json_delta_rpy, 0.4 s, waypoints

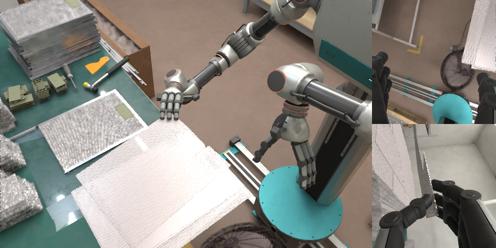R 599 -295 238, 61 77 19, -12 -15 98, 0, tips 0 -10 144, 23 3 146, 0 3 146, -23 3 146. L 503 95 335, 38 34 -86, 18 -94 -30, 126, tips 0 76 145, 23 -74 147, 0 -74 147, -23 -74 147. Base. Camera 970 336 1051, -37 -54 -76, -82 57 0

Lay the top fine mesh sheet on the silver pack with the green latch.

{"right": {"position": {"x": 0.3, "y": -0.6, "z": 2.5}, "rotation": {"roll": 0.8, "pitch": -0.6, "yaw": -0.1}, "thumb": {"thumb_x": 0.0, "thumb_y": 23.7, "thumb_z": -14.1}, "index": {"index_x": 0.0, "index_y": -14.7, "index_z": -7.7}, "middle": {"middle_x": 0.0, "middle_y": -14.3, "middle_z": -7.7}, "ring": {"ring_x": 0.0, "ring_y": -13.9, "ring_z": -7.6}}, "left": {"position": {"x": 0.0, "y": -0.1, "z": -0.1}, "thumb": {"thumb_x": 0.0, "thumb_y": 0.0, "thumb_z": -0.4}}, "base": {"forward": 0.0, "left": 0.1, "turn_left": 0.0}}
